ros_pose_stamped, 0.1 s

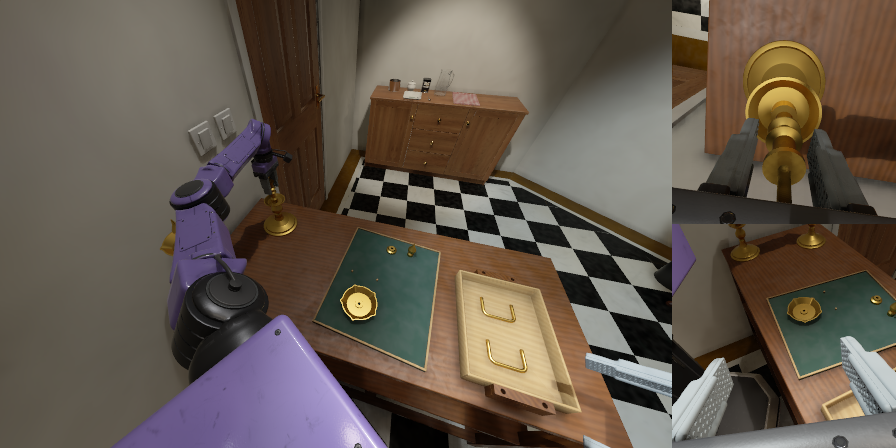R 373 -141 370, -13 83 -55, 97 21 9, 94. L 391 747 207, 0 0 -100, -86 -52 0, 44. Base. Head 48 46. Camera 104 60 734, 47 51 -72, 74 -67 0
right_pose: {position: {x: 0.3730, y: -0.1411, z: 0.3701}, orientation: {x: -0.537, y: -0.696, z: -0.328, w: 0.345}}
right_gripper: {position: 0.0940}
left_pose: {position: {x: 0.3912, y: 0.7472, z: 0.2066}, orientation: {x: -0.871, y: 0.491, z: 0.000, w: 0.000}}
left_gripper: {position: 0.0440}
base: {forward: 0.0000, left: 0.0000, turn_left: 0.000}
head: {pan: 0.833, tilt: 0.807}

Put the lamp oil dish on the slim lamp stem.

right_pose: {position: {x: 0.3729, y: -0.1413, z: 0.3701}, orientation: {x: -0.537, y: -0.696, z: -0.328, w: 0.346}}
left_pose: {position: {x: 0.3913, y: 0.7472, z: 0.2436}, orientation: {x: -0.871, y: 0.491, z: 0.000, w: 0.000}}
